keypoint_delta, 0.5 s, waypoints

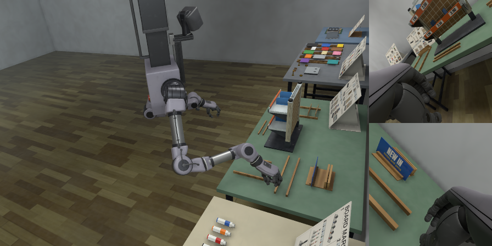R 334 1003 1100, 10 99 -10, 94 -12 -31, 22, tips 15 28 124, 22 65 125, 5 65 126, -11 40 66, -27 38 60. L 119 1012 1880, 24 96 14, -97 24 -3, 27, tips 15 -26 124, 22 -68 125, 5 -67 125, -11 -40 66, -27 -38 59. Base. Camera 1095, -5 49 87, 99 10 0

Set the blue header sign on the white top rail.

R501500501495500501503499498t500500500i500500500m500500500r500500500l500500500 L500500500497500502505498503t500500500i500500500m500500500r500500500l500500500 B524531654
